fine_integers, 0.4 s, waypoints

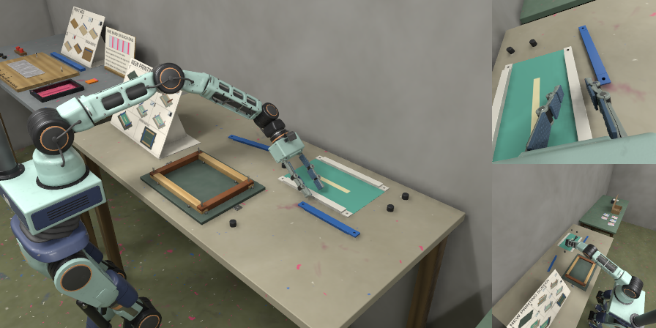R 649 -425 33, 0 -75 -66, -100 0 0, 50. Base. Camera -310 -1213 879, 56 65 -52, 74 -67 -4
64920,-42538,3289,17167,-17261,7754,4998,0,0,0

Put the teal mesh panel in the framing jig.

64894,-42634,2689,17180,-17262,7771,4999,3,-12,-1
